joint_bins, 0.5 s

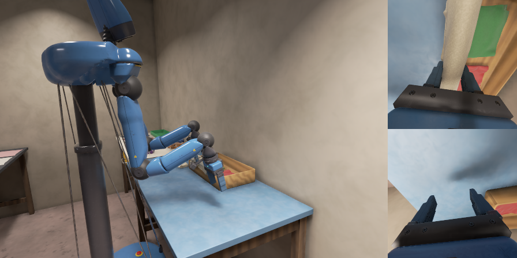R joints 25 -2 121 6 -107 -26, 426 -350 111, 24 0 -97, -6 100 -1, 80. L joints -28 15 101 -5 -107 -61, 500 14 112, 18 0 -98, 98 6 18, 43. Torso joints 682. Base. Camera -11 -1195 541, 36 92 -17, 93 -37 -4

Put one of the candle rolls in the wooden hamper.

128 128 128 128 128 128 218 137 149 94 132 135 120 112 128 128 128 128
